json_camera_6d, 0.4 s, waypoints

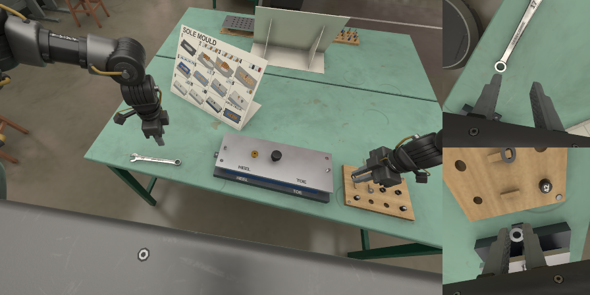R 465 99 683, -26 44 86, -25 83 -50, 18. L -207 -36 686, 0 52 85, -14 -84 52, 38. Base. Head 9 59. Camera 1514, 0 -52 -85
{"right": {"position": [0.465, 0.099, 0.683], "rotation": [0.930, 0.350, 0.109, -0.254, 0.829, -0.499], "gripper": 0.018}, "left": {"position": [-0.207, -0.036, 0.686], "rotation": [-0.991, 0.116, -0.072, -0.136, -0.845, 0.518], "gripper": 0.038}, "base": [0.000, 0.000, 0.000], "head": [0.155, 1.021]}

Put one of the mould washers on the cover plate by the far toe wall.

{"right": {"position": [0.385, 0.064, 0.672], "rotation": [0.966, 0.240, -0.096, -0.255, 0.823, -0.507], "gripper": 0.000}, "left": {"position": [-0.208, -0.037, 0.687], "rotation": [-0.991, 0.117, -0.071, -0.136, -0.845, 0.518], "gripper": 0.038}, "base": [0.000, 0.000, 0.000], "head": [0.154, 1.021]}
